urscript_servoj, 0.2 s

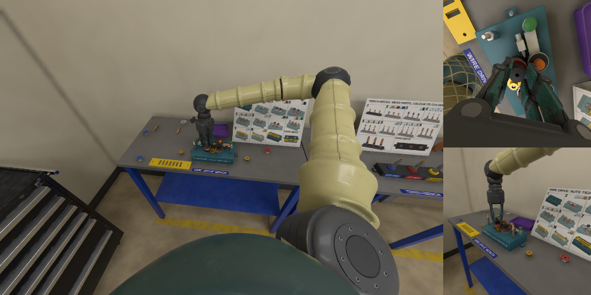R joints 107 61 61 110 -86 -75 -145, 684 -346 107, -1 0 -100, 21 -98 0, 24. Torso joints 701. Base. Head -35 45. Camera 117 -48 702, 58 -40 -71, -57 -82 0
servoj([1.8723, 1.0589, 1.0671, 1.9271, -1.5093, -1.3066, -2.5357])
rq_move(200)
set_torso([0.701])
set_base([0.000, 0.000, 0.0000])
set_head([-0.6106, 0.7857])

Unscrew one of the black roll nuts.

servoj([1.8679, 1.0617, 1.0723, 1.9268, -1.5114, -1.3017, -2.8776])
rq_move(213)
set_base([0.000, 0.000, 0.0001])
